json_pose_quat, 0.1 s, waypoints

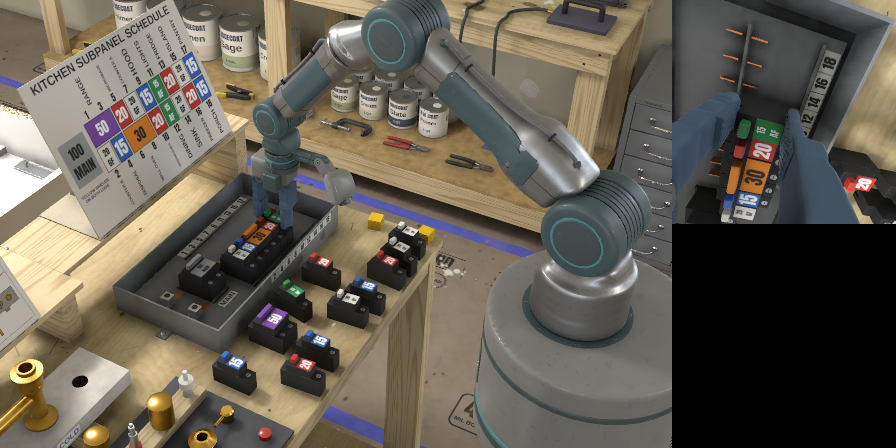R 657 -112 932, 0 0 -100, -100 1 0, 45. Base. Camera -151 1102 2065, 39 -68 -62, -87 -49 0
{"arm": {"position": [0.657, -0.112, 0.932], "rotation": [0.000, -0.705, 0.709, -0.001], "gripper": 0.045}, "base": [0.000, 0.000, 0.000]}

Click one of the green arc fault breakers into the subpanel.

{"arm": {"position": [0.657, -0.112, 0.925], "rotation": [0.002, -0.705, 0.709, -0.003], "gripper": 0.035}, "base": [0.000, 0.001, 0.001]}
